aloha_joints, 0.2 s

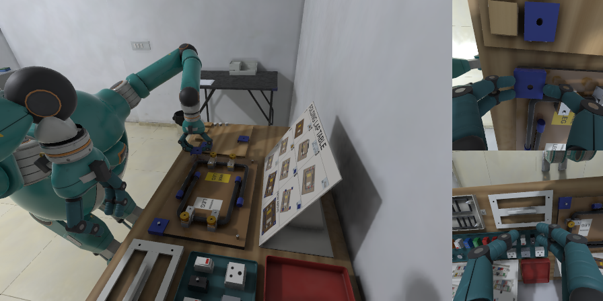R joints 124 101 -60 111 117 -112 -43, 409 -346 238, 0 0 -100, 1 100 0, 28, tips 0 -23 146, 12 22 146, -12 22 147. L joints 140 76 -105 130 -76 71 77, 403 171 51, 0 1 -100, 100 -1 0, 40, tips 0 32 130, 12 -26 131, -12 -26 131. Torso joints 348. Base. Camera 694 -573 563, -18 82 -55, 98 19 -4
[2.437, 1.322, -1.830, 2.268, -1.334, 1.246, 1.340, 0.32, 0.000, 0.032, 0.130, 0.012, -0.026, 0.131, -0.012, -0.026, 0.131, 2.158, 1.760, -1.046, 1.941, 2.041, -1.949, -0.754, 0.22, 0.000, -0.023, 0.146, 0.012, 0.022, 0.146, -0.012, 0.022, 0.147, 0.348, 0.000, 0.000, 0.000]

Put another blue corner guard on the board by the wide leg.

[2.421, 1.319, -1.836, 2.272, -1.355, 1.231, 1.351, 0.20, 0.000, 0.022, 0.126, 0.012, -0.018, 0.128, -0.012, -0.018, 0.128, 2.157, 1.761, -1.046, 1.941, 2.041, -1.948, -0.754, 0.22, 0.000, -0.023, 0.146, 0.012, 0.022, 0.146, -0.012, 0.022, 0.147, 0.348, 0.000, 0.000, 0.000]
